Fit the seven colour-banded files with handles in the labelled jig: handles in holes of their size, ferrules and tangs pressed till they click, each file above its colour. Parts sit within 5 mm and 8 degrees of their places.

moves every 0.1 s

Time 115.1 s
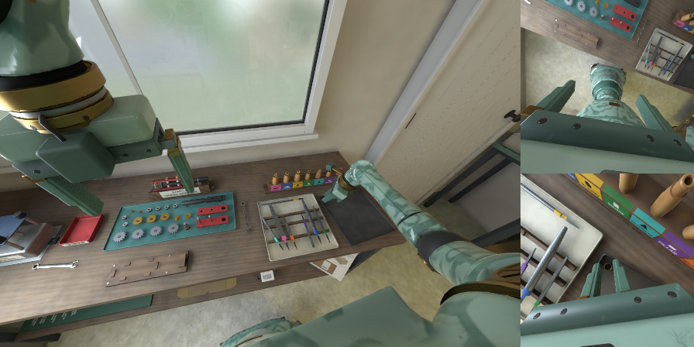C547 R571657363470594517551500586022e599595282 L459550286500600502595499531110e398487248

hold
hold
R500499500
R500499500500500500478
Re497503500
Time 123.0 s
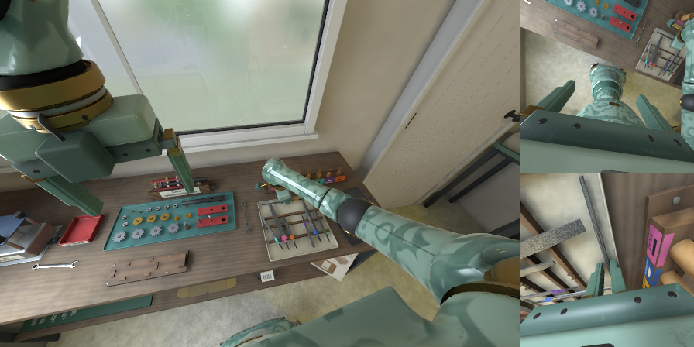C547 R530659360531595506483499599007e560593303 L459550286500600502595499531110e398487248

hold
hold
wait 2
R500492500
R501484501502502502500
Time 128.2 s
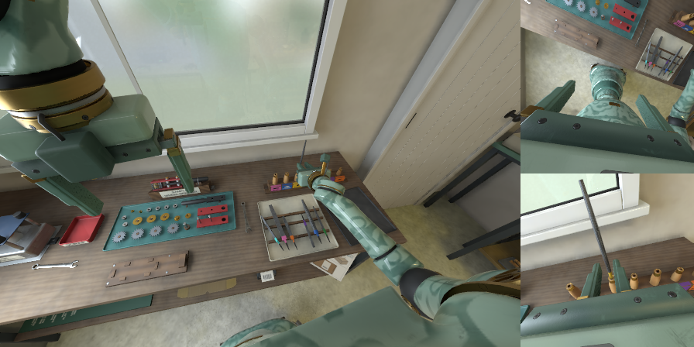C547 R544623382484533593598499517022e589608266 L459550286500600502595499531110e398487248

R513519460470501495500
R515527455459500493500
R515531454454499491500
R515530454453499491500e501489528
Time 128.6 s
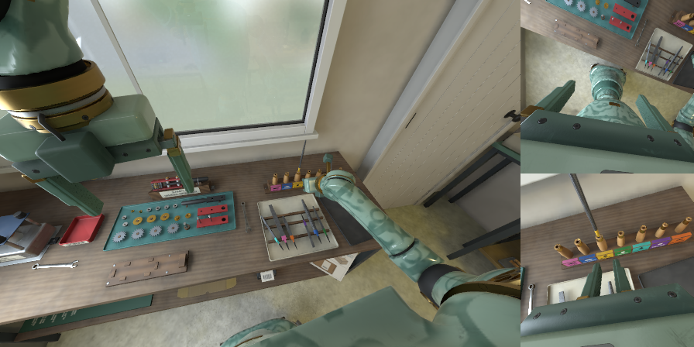C547 R549632366489571570599500517022e596603269 L459550286500600502595499531110e398487249

R516528453452500491500
R517525453451500491500
R516522453452500491500
R516519455453499491500
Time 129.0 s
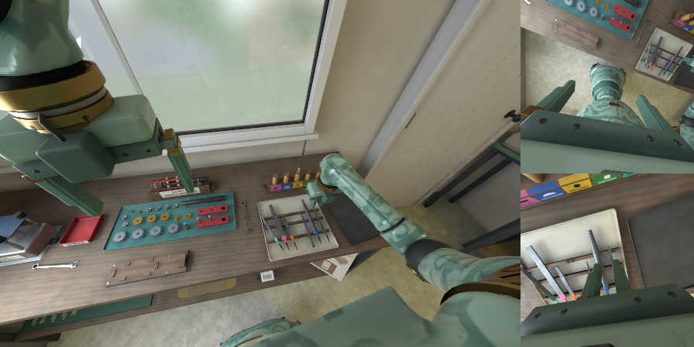C547 R556645344500600501598500518022e593599282 L459550286500600502595499531110e398487249

R516517458457499491500e499475538
R513511469467500493500e502475532
R510506480478501495500e501481522
R504502490489501498500
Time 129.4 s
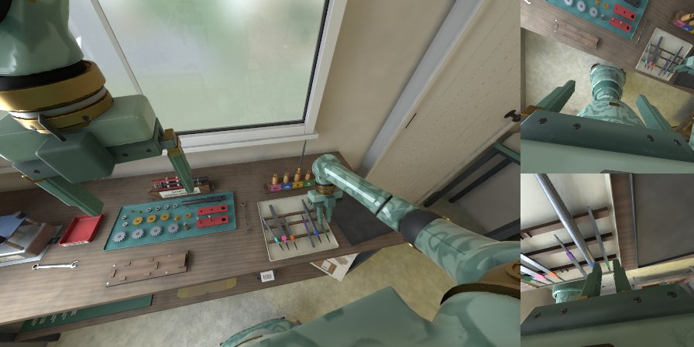C547 R561650330510588454598499519022e593591294 L459550286500600502595499531110e398487248

R502500496
hold
hold
R497506501500501500495e497500502
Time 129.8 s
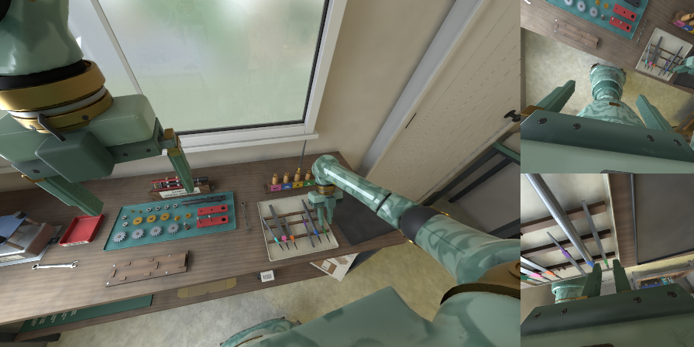C547 R561650329510587451598499519022e593590295 L459550286500600502595499531110e398487249

R496513501499501501500e493501503
R497516501
R499515501
R500510500
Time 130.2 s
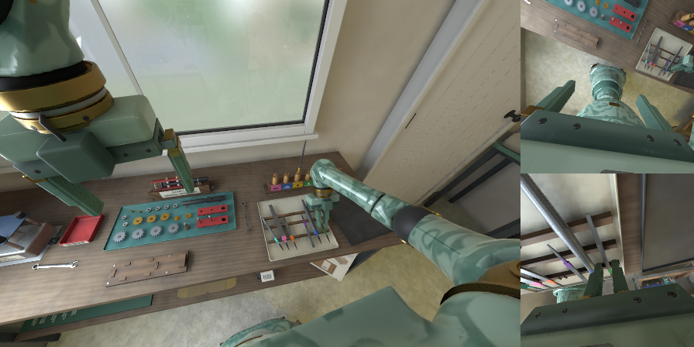C547 R560657330509586450598500518017e589592295 L459550286500600502595499531110e398488249

R500503500
hold
R500499499501500500484
hold
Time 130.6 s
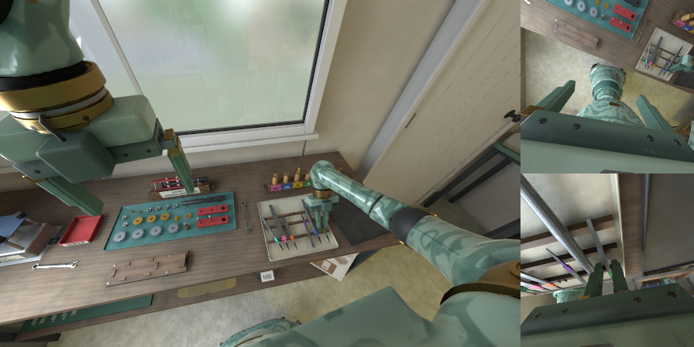C547 R560658330509587451598500518011e589592295 L459550286500600502595499531110e398488249

hold
hold
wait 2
R500492500
R499485503502500500500
